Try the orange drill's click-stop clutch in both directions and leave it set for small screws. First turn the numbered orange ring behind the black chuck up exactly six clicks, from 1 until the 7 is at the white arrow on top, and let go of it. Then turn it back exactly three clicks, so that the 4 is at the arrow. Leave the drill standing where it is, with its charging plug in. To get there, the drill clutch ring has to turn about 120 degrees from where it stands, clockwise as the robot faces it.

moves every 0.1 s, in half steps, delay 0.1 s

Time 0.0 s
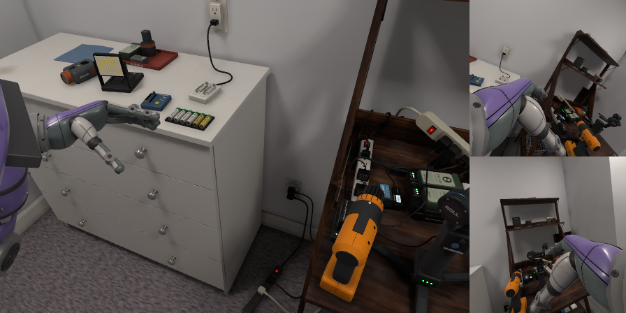C541 R551584263491558581582458539096t515488623i521606624m504606625r487607622e526640196 L456587359588540474466515407096t515512623i521394624m504394625r487393622e374640341

hold
R500504500 L500504500
R501516501e500514500 L501516501e489510503
R501530501e501528501 L500532503e483522506
R500544503499500501500e500542503 L500546503e482536508
R500554503e493552504 L501554501e483544503
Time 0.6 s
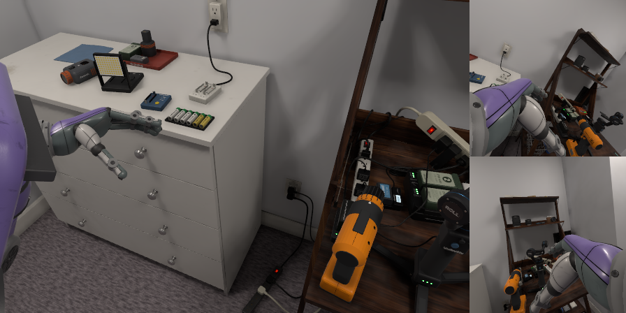C541 R551590264491558581582459539096t515488623i521606624m504606625r487607622e526645196 L457593360588540475466515407096t515512623i521394624m504394625r487393622e371645342

R501558501e490556505 L501558501499500501500e485548502
R500550500e494550503 L500550500e487544505
R500544500e499544504 L500546500e490542507
R500538500e504540504 L500540500e493538510
R500538500e504538504 L500538500e493536513
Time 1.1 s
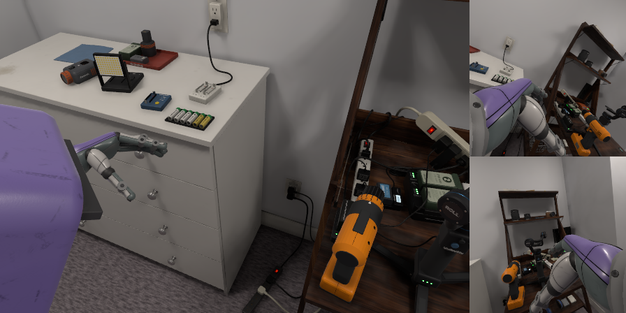C541 R552603264491558581582459539096t515488623i521606624m504606625r487607622e524658197 L457607360588541474466514407096t515512623i521394624m504394625r487393622e368656343

R500542500e502542504 L500540500e493538513
R500544500e500546503 L500542500e492540512
R500538500e502540504 L500538500e493536513
R499538499e502540504 L499538499e491536513
R500534497e503538503 L500534497e491532516
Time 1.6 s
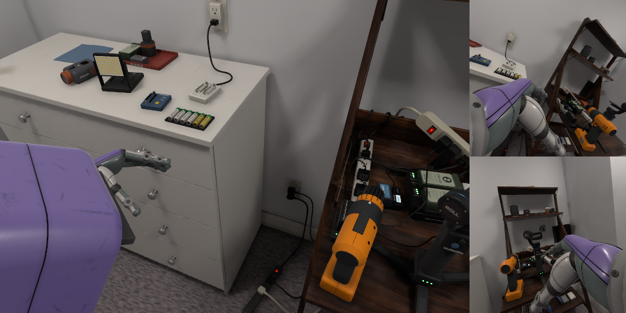C541 R551614264491558581582459539096t515488623i521606624m504606625r487607622e525669198 L457617360588541474466514407096t515512623i521394624m504394625r487393622e366666347

R500524497501500499500e510528501 L500522497501500499500e494522521
R500512497e507516498 Le492508517
R499502499 L499500499
hold
hold
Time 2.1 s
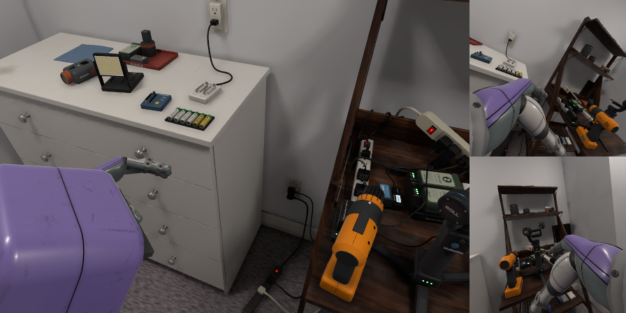C541 R551617263491558581582458538096t515488623i521606624m504606625r487607622e526672198 L456619359588540475467515407096t515512623i521394624m504394625r487393622e364668350

hold
hold
Li499500500m500505500r500501500
Li497500500m500529496r500518501
Li496500500m501553477r501547490
L500500500i495500500m502553460r502563461
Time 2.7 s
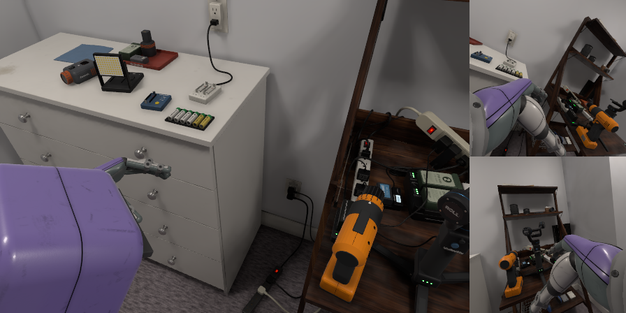C541 R551617263491558581582458539096t515488623i521606624m504606625r487607622e526673198 L456620359588540475466515407093t515512623i519394624m504413624r488404623e364668350

Lm502531455r502544450
Lm501511471r502518457
Lm500501489
Lm500501497
Lr500500498
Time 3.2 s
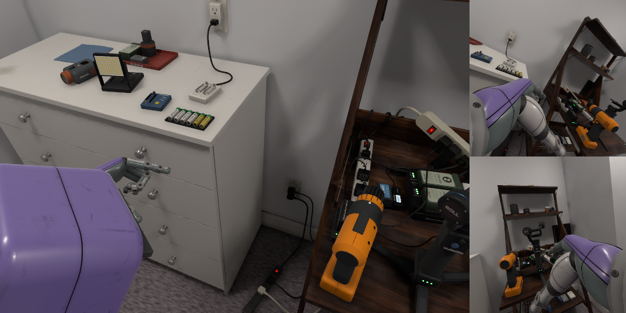C541 R551617263491558581582458539096t515488623i521606624m504606625r487607622e526673198 L456620359588540475466515407072t515512623i515395624m506456576r490460568e364668350

Lr500500499
L507500501501502499500t500495502i500510502
L520500505506504497500t500489502
L544500511514508491500t500489501i500509501
L573498519524512486500t500495500
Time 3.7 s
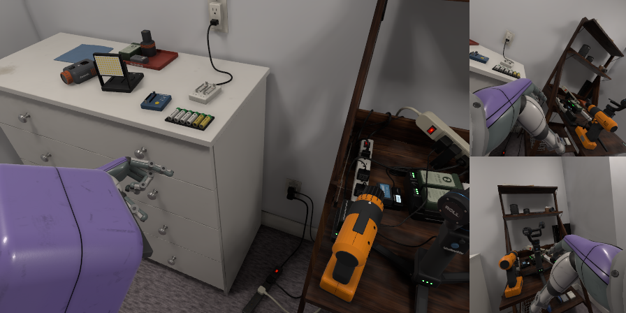C541 R551617263491558581582458539096t515488623i521606624m504606625r487607622e526673198 L461619360588539474464520409057t515503625i515405626m506457575r490460566e368670350

L600502519533514482500t500498500
L622504515544512476500t500493501i500509501m500500499r500500499
L626508508550508473500t500499500i500501500r499500500
L626510500553506470500i500499500r499500500
L623510491553502467500r500500501
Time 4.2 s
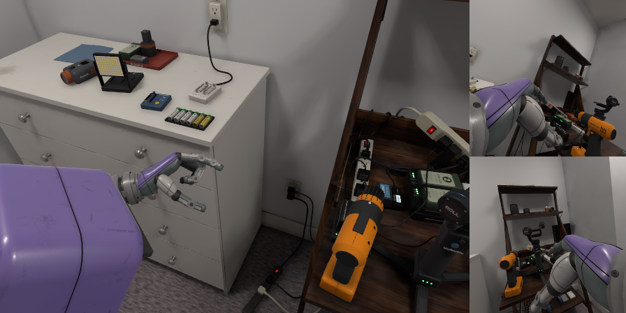C541 R551617263491558581582458539096t515488623i521606624m504606625r487607622e526672198 L491620363593530478463560429051t515499625i515408626m506457574r489460566e390679348

L618512484551500466500m500500501r501500500
L618514479551500468500
L619516477553500467500
L615518476551498468500
L612520476550496470500
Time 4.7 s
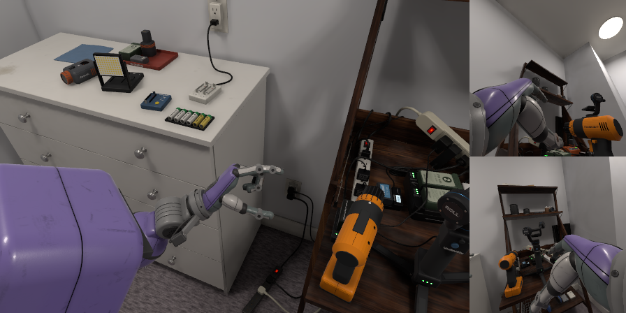C541 R551617263492558581582458539096t515488623i521606624m504606625r487607622e526672198 L522623359599511487485593465054t515501625i515407626m506457575r490460566e408677347

L598518477546494474500
L581514480540494477500
L557510485529496483500
L535504492518498489500
L518502495510498495500
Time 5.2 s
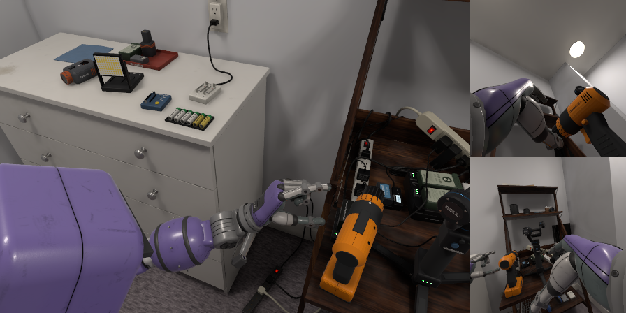C541 R551617263491558581582458539096t515488623i521606624m504606625r487607622e526673198 L540626354600496492504600496054t515501625i515407626m506457575r490460566e424668346

hold
L503500500500500500500
hold
L500500500
hold
hold
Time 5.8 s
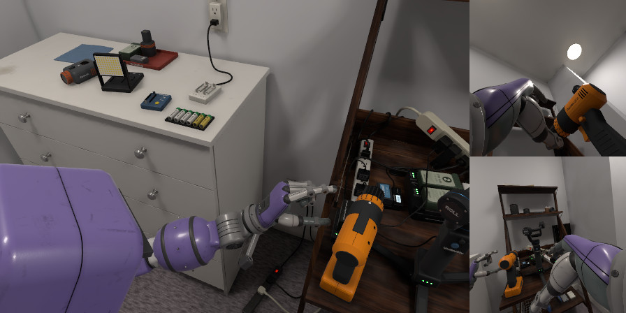C541 R551617263491558581582458539096t515488623i521606624m504606625r487607622e526673198 L542626354600495492504600497054t515501625i515407626m506457575r490460566e425668346

hold
L513500501t500498500i500502500
L528500502t500496500i500504500
L550498500t500496500e544464491
L559498498t500496500i500504500e555448488
L559498498t500496500i500503500e557446482
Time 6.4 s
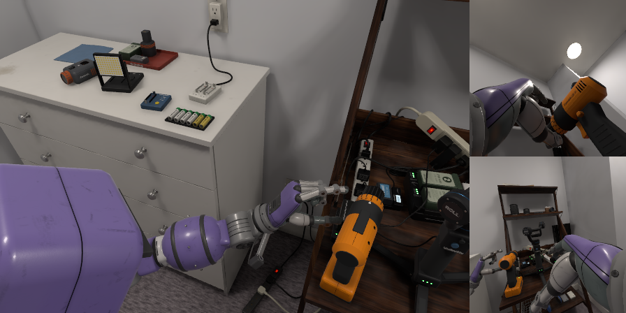C541 R551617263491558581582458539096t515488623i521606624m504606625r487607622e526672198 L551626354600495492504600497047t515496625i515411626m506457575r490460566e434661344

L551498498t500494500i500506500m500500499e553456478
L538498497t500499500i500501500e540466480
L524498498t500495500i500505500e525478488
Lt500501500i500498500e510490495
hold
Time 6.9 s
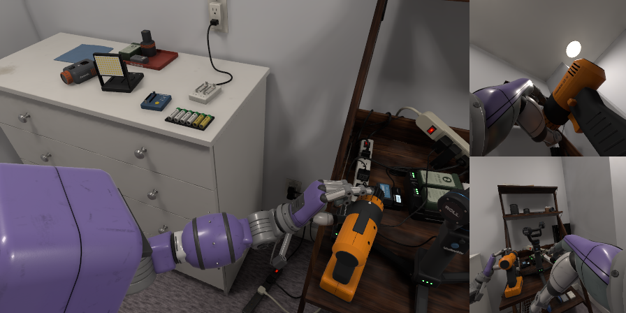C541 R551617263491558581582458539096t515488623i521606624m504606625r487607622e526673198 L559625354600495492504600497039t515491625i515416626m506457574r490460566e443653340

Lm500500501
Li500499500
Lt500498500i500502500
Lt500492500i500508500
Lt500489500i500511500
Lt500490500i500511500
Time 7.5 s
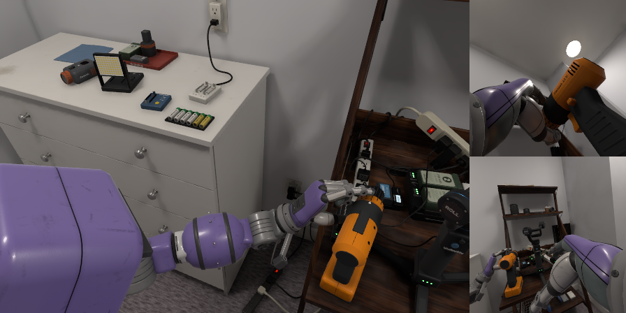C541 R551617263491558581582458539096t515488623i521606624m504606625r487607622e526673198 L559625354600495492504600497033t515487625i515420626m506457575r490460566e443653340

Lt500499500i500503500m500500499
Lt500491498i501511498m500500498r500500498
Lt501480496i502521495m500500497r500500497
Lt502473493i503528492m500500497
Lt502475494m500500497r500500497
L500500500503500503500t502472493i504529492m500500497r500500497
L500498500507500510500m500500497
L501496501512500519500m500500497r500500497e478468529
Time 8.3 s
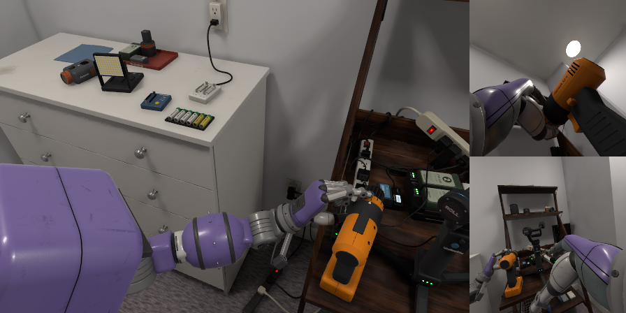C541 R551617263491558581582458539096t515488623i521606624m504606625r487607622e526673198 L559625354600497492503600499026t515482624i515425625m506457569r490460561e442652342

L501494499517500526500m500500497e473450538
L501494499520500532500m500500497r500499497
L501494499521500533500
L503494497521500533500m500499497r499499498
L503494497521500533500
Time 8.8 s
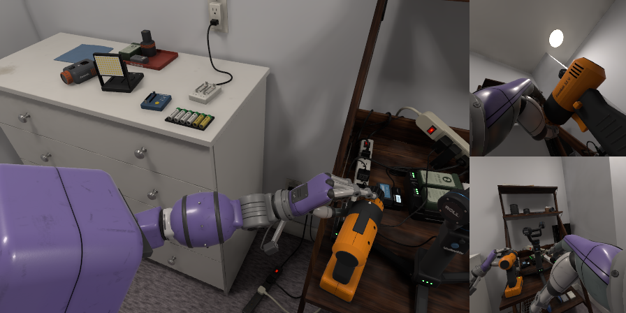C541 R551617263491558581582458539096t515488623i521606624m504606625r487607622e526673198 L559624354597523494478596514026t515482624i515425625m506457565r490459557e435638350

L504496496521500533500
L506496497522500535500m500499499r500499499
L506496497522500535500
L506496497522500535500e510408471
L506498497521500533500
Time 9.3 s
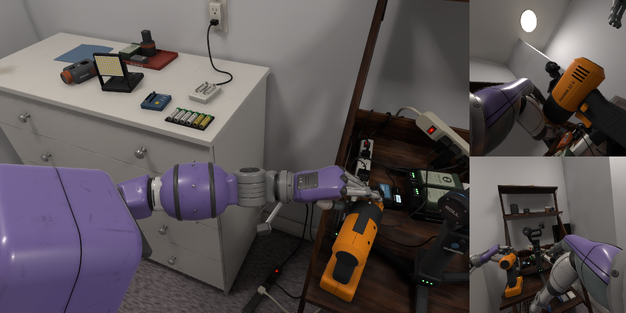C541 R551617263491558581582458539096t515488623i521606624m504606625r487607622e526673198 L559623354586551501451582531027t515481624i515424625m506455563r490458556e435615347

L506498497521500533500e527430457
L507498496521500533500
L506500497520500532500e534458449
L506500497515500525500
L504502498509500517500
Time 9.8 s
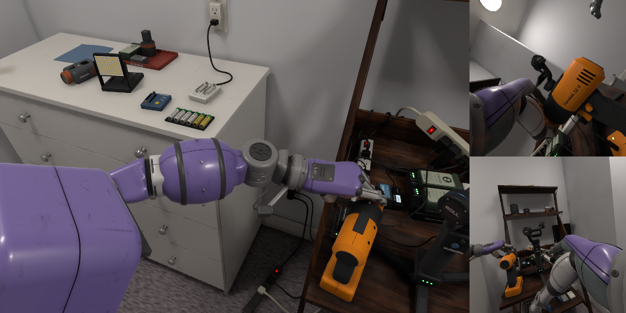C541 R551617263491558581582458539096t515488623i521606624m504606625r487607622e526673198 L560623353569571512431558543026t515481624i515424625m506455563r490457556e442601336

hold
hold
hold
L500500500500500500500
hold
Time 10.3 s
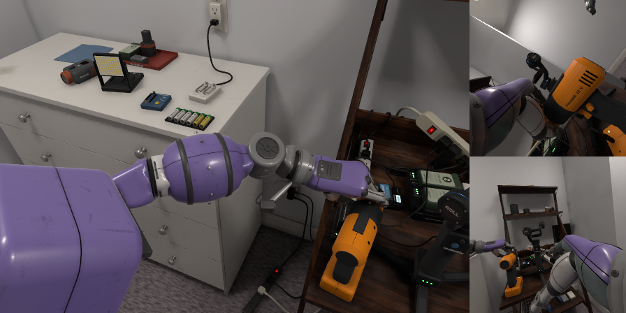C541 R551617263491558581582458539096t515488623i521606624m504606625r487607622e526673198 L560622353565574515428554545027t515481624i515424625m506455563r490457556e443600334

hold
hold
L500504500t501483497i501518497
L500506500499502499500t500497500i500503500
Lt500501500i500499500
L501504501497500497500t501502500i501499500e496512513
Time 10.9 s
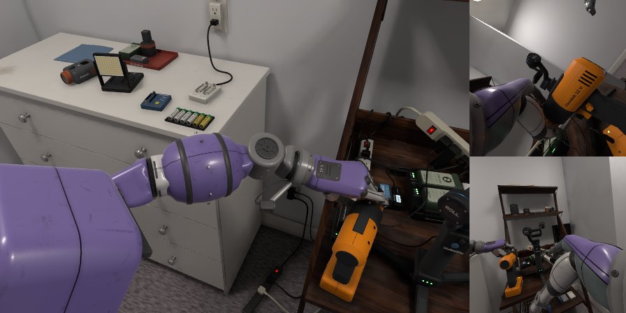C541 R551617263491558581582458539096t515488623i521606624m504606625r487607622e526673198 L560623353566574514429555545029t515482624i515422626m506455563r490457556e443601334

L501504501496500493500t501502500i501499500
L500504500492500488500t500503500i500499500
L497504500487500479500t500508500i500494500m500501503r500501503
L497506500482502470500t500509500i500491500m500502507r500501505
L494506503476502461500t500506500i500494500m500502507r500501506
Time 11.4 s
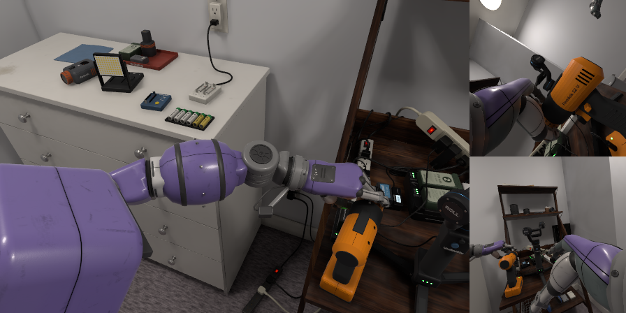C541 R551617263491558581582458539096t515488623i521606624m504606625r487607622e526673198 L560624353576565507438568539039t515490624i515416626m506456566r490458558e438608343

L494508503473500456500i500499500m500501507r500501506
L494508503470500453500m500500505r500501505
L495508506470500453500
L496510504470500453500e512630484
L497512503471500452500r500500501e524608468
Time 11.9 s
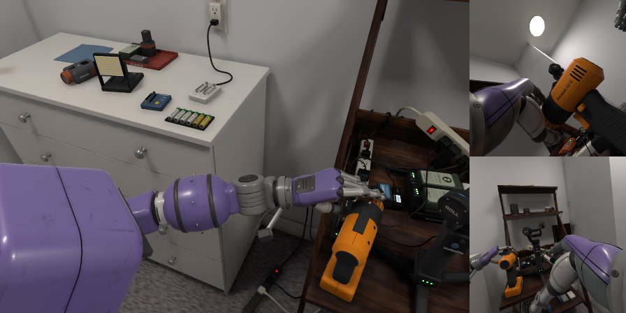C541 R551617263491558581582458539096t515488623i521606624m504606625r487607622e526672198 L559624354595531495471594518041t515492624i515414626m506457573r490460565e435641349

L500510500471500452500m500500501e531582458
L501510501473500456500e537556455
L501508501479500467500e531532463
L500504500487500479500e522516474
L500502500493500490500
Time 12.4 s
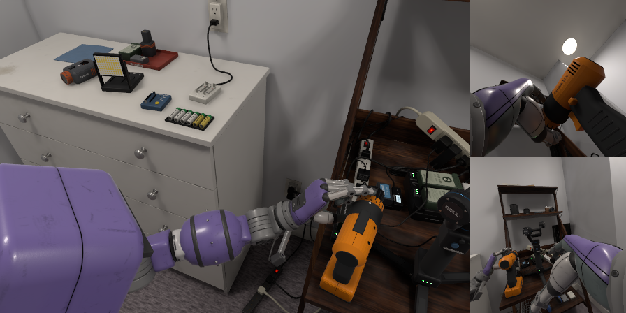C541 R551617263491558581582458539096t515488623i521606624m504606625r487607622e526672198 L559625354600497492503600498041t515492624i515414626m506457574r490460566e442654340

hold
L501502499
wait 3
Lt500495500i500504500
Lt500489500i500510500
Lt500488500i500511500
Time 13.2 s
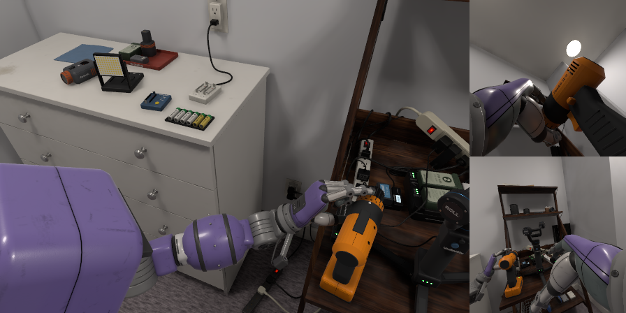C541 R551617263491558581582458539096t515488623i521606624m504606625r487607622e526673198 L559625354600496492504600497038t515490624i515417626m506457574r490460566e443654339

Lt499500500i500501500
Lt500496499i500506499m500500499r500500499
Lt501485498i502517497m500500497r500500497
Lt502474494i503527493
Lm500500497r500500497
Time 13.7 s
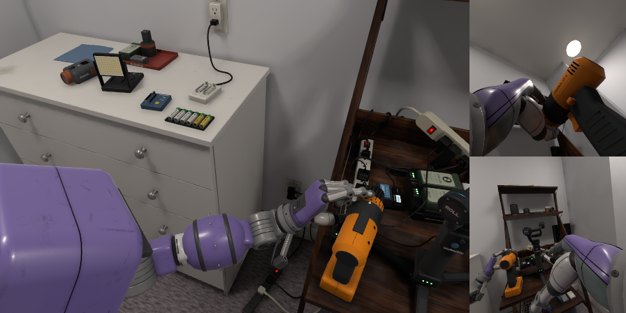C541 R551617263491558581582458539096t515488623i521606624m504606625r487607622e526673198 L559625354600496492504600497027t515481624i515423625m506457572r490460564e443654339

L500500500501500501500t502472493i503530492m500500497r500500497
L499500499506500505500m500500497
L500496500509500514500m500500497r500500497e483478525
L500494500514500524500m500500497r500499497
L500494500518500530500e470448541
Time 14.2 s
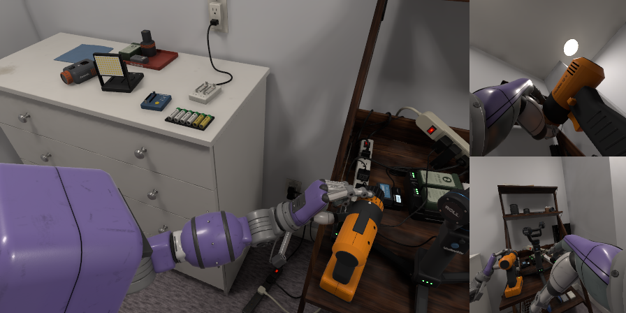C541 R551617263491558581582458539096t515488623i521606624m504606625r487607622e526673198 L559625354600502492498600501026t515481624i514424625m506457568r490460560e440651344

L501492499521500533500t502472492m500500497r500499497
L501492499521500533500
L503494497521500533500
L503494497521500533500m500499498r500499499
L504494496522500535500
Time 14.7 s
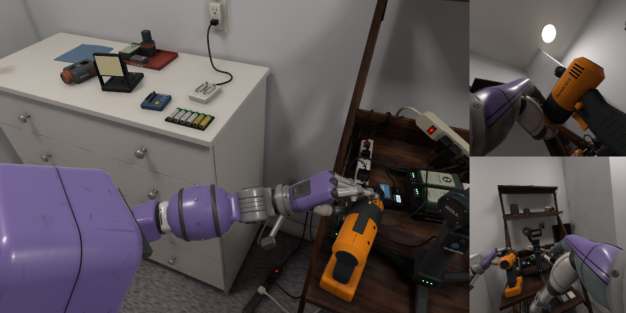C541 R551617263491558581582458539096t515488623i521606624m504606625r487607622e526673198 L559624354595532496469593519025t515481624i514423625m506457565r490458556e435633350

L506494497521500533500
L506494497521500533500
L506494497521500536500t502474493i504529493m500499499r500499500e517410467
L506496497521500536500
L506496497521500533500e529434454
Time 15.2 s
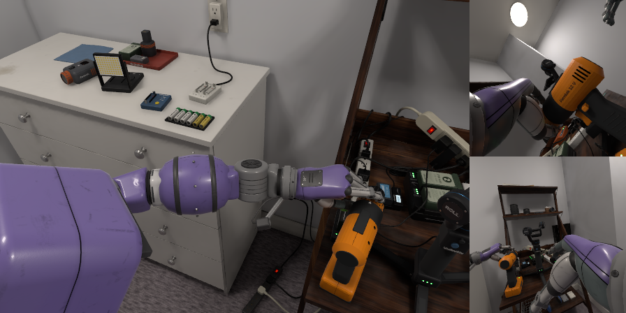C541 R551617263491558581582458539096t515488623i521606624m504606625r487607622e525672198 L560623353581559504444575536026t514481624i514423625m506455563r490457556e437609344

L506498497520500532500
L506498497515500528500t503476494i505527494
L504498498513500521500t502476494e526484467
L503500500508500512500t502477494i504526494
Lt501476494i503527493
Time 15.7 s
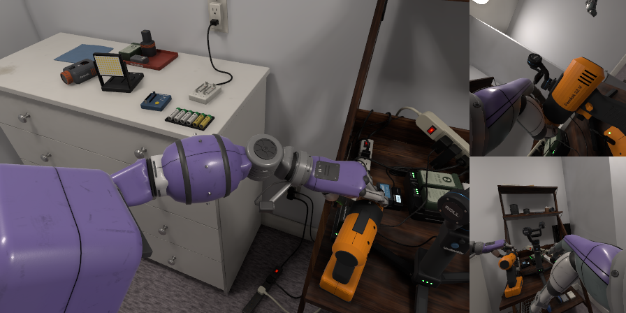C541 R551617263491558581582458539096t515488623i521606624m504606625r487607622e526673198 L560623353566574514429554545026t515480624i515423626m506455562r490456556e443602335

Lt501474493i503530492
Lt502473493
hold
Lt501486497i502516497
Lt501500500i501500500
Lt500501500i500499500
Lt500501500i500499500
L501502499t500502500i500499500
Lt500503500i500498500
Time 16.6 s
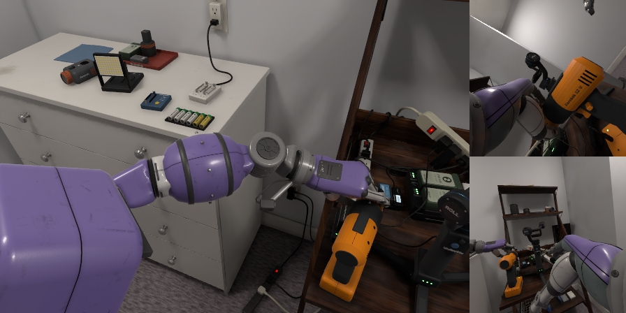C541 R551617263491558581582458539096t515488623i521606624m504606625r487607622e526673198 L560623353565575514428553546030t514483624i514420625m506455562r490456556e444602334

Lt501510500i501492500m500501504r500502504
Lt501513500i501488500m500502507r500503506
Li501492500m500501508r500503507
Lt500505500i500498500m500501507r500501505
Lm500500505r500500504
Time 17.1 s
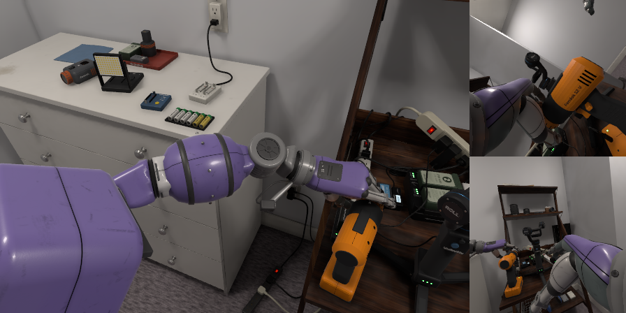C541 R551617263491558581582458539096t515488623i521606624m504606625r487607622e526673198 L560623353565575514428553546048t515496624i515410625m506457571r490460563e444602334

hold
Lr500500502
Lm500500501
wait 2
Lt500494500i500505500
Lt500489500i500511500
Lt500488500i500511500
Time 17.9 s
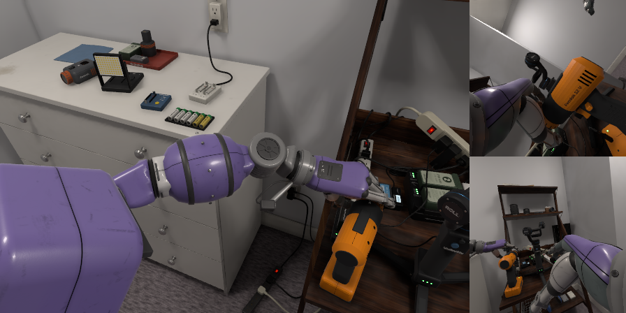C541 R551617263491558581582458539096t515488623i521606624m504606625r487607622e526673198 L560623353565575514429553546043t515493624i515413626m506457574r490460566e444602334

Lt500489500i500511500
Lt500498500i501503500
Lt500492499i501510499m500500498r500500498
Lt501482497i502521496m500500497r500500497
Lt502475494i503527493m500500497
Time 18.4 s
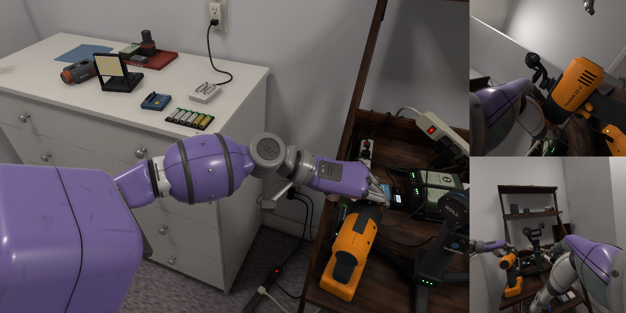C541 R551617263491558581582458539096t515488623i521606624m504606625r487607622e526673198 L560623353565575514429553546027t515482624i515423626m506457572r490460564e444602334

L499502501499500499500m500500497r500500497
L499502501496500493500t502472492i504531491m500500497r500500497
L497504503491500486500t502473493m500500497
L496506502485500478500m500500497r500499497e469540551
L494506503482500470500m500500497
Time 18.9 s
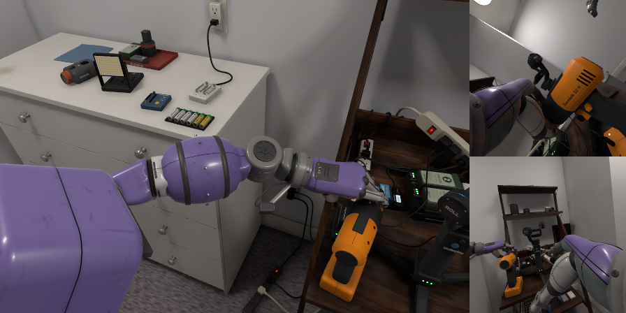C541 R551617263491558581582458539096t515488623i521606624m504606625r487607622e526673198 L560623353571570510434562542026t514481624i514423625m506457568r490459560e440605340

L494506503479500467500
L494506503479500467500t503473493m500500497r500499497
L496506504478500465500
L496508504479500464500
L496508502479500464500m500499499r500499499
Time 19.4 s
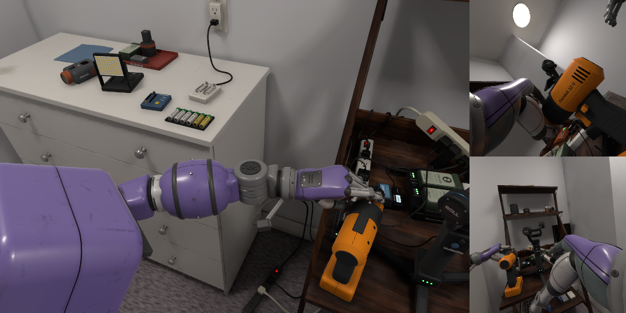C541 R551617263491558581582458539096t515488623i521606624m504606625r487607622e525673198 L559624353589546499456585528026t514481624i514423625m506457564r490458556e435628350

L497508503478500465500
L497508503478500465500e511586483
L497508503479500464500e516572477
L497510503479500464500e519562471
L499510501479500467500e523550467
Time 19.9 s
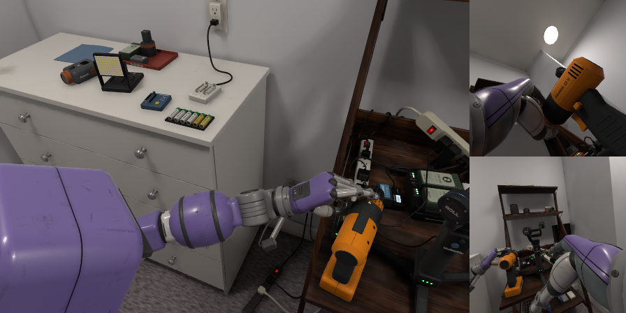C541 R551617263491558581582458539096t515488623i521606624m504606625r487607622e526673198 L559625353598517493484598511026t515481624i514423625m506456563r490457556e438649346

L499510501479500467500e527540465
L500508500482500472500e527528468
L500506500488498481500e519516477
L499506501492498488500
L499504501
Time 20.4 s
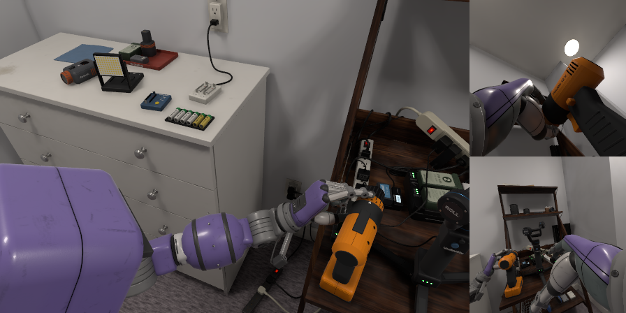C541 R551617263491558581582458539096t515488623i521606624m504606625r487607622e526672198 L559625354600495493504600498026t515481624i514423625m506456563r490457556e443655339

hold
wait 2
L499502501501500501500t501486497i502516497
Lt500499500i500501500
Lt500501500i500499500e495494509
L494502500t500502500i500499500
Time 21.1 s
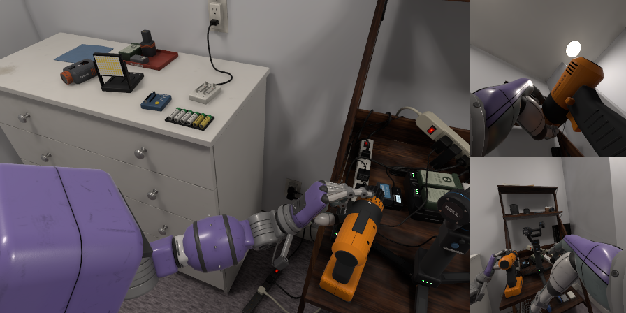C541 R551617263491558581582458539096t515488623i521606624m504606625r487607622e526673198 L559625353600495493505600498028t515482624i514421625m506456563r490457556e443655339

L485500502499500499500t500502500i500499500
L472500504t500503500i500498500e468510522
L449498505t500509500i500493500m500501504r500502504e442512539
L429496505t500513500i501488500m500501507r500501505e421516550
L418492506i501491500m500501507r500501505e413522547
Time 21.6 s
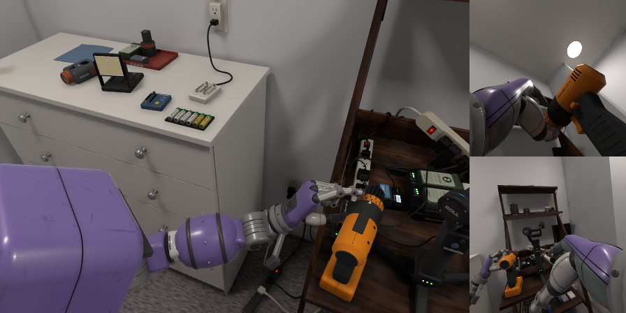C541 R551617263491558581582458539096t515488623i521606624m504606625r487607622e526673198 L551625354600495493505600497037t515488624i514416626m506456565r490458558e431658347

L418486506m500500506r500501506
L425478504m500500504
L436476504r500501504
L459480503m500500502
L475486501
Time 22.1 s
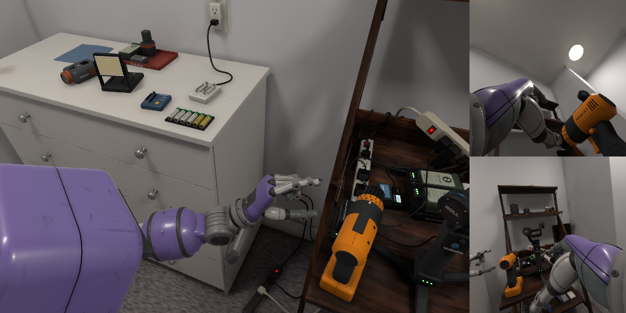C541 R551617263491558581582458539096t515488623i521606624m504606625r487607622e526673198 L532621356600495493505600497049t515497624i515409626m506457573r490460565e414662354

L489492500
hold
hold
hold
hold
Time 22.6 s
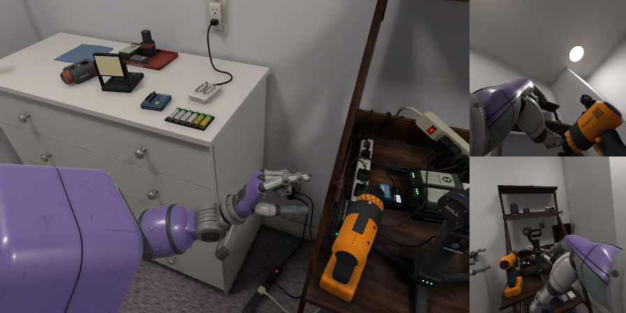C541 R551617263491558581582458539096t515488623i521606624m504606625r487607622e526673198 L530619356600495493505600497049t515497624i515409626m506457574r490460566e413662354

hold
hold
hold
hold
hold
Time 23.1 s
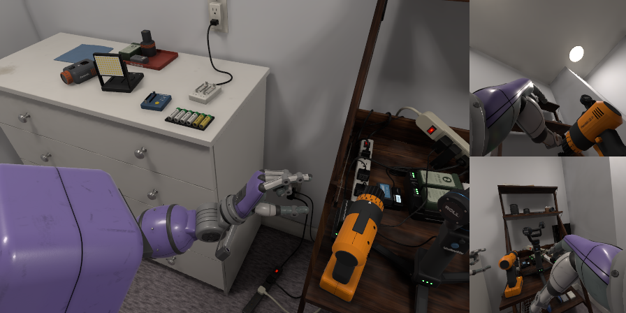C541 R551617263491558581582458539096t515488623i521606624m504606625r487607622e526673198 L530619356600495493505600497049t515497624i515409626m506457574r490460566e413662354

done
